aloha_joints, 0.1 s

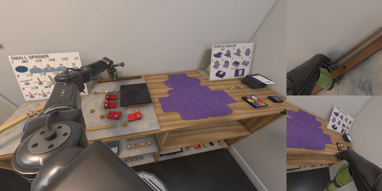R joints 97 61 -80 100 77 -74 32, 539 -286 208, 0 0 -100, 99 15 0, 96, tips 15 -12 123, 21 106 124, 4 106 125, -13 107 122, -28 104 102. L joints 76 67 -83 50 68 -50 37, 538 672 29, 0 0 -100, -70 -71 0, 25, tips 16 -26 124, 21 -65 126, 4 -65 125, -13 -65 122, -28 -62 109. Torso joints 380. Base. Head 35 44. Camera 90 49 513, 59 42 -69, 58 -81 0
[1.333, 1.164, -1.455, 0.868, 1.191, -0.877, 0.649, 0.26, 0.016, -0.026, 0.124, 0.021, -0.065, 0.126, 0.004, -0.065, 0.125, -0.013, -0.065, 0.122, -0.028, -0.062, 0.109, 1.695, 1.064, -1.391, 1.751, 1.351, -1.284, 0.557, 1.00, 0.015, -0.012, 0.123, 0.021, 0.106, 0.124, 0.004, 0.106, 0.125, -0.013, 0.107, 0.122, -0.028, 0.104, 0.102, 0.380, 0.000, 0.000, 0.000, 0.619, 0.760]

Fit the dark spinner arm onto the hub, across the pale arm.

[1.363, 1.176, -1.443, 0.885, 1.182, -0.915, 0.641, 0.10, 0.017, -0.049, 0.117, 0.021, -0.051, 0.122, 0.004, -0.060, 0.123, -0.012, -0.062, 0.121, -0.028, -0.062, 0.109, 1.695, 1.065, -1.391, 1.753, 1.351, -1.284, 0.557, 1.00, 0.015, -0.012, 0.123, 0.021, 0.106, 0.124, 0.004, 0.106, 0.125, -0.013, 0.107, 0.122, -0.028, 0.104, 0.102, 0.380, 0.000, 0.000, 0.000, 0.618, 0.760]
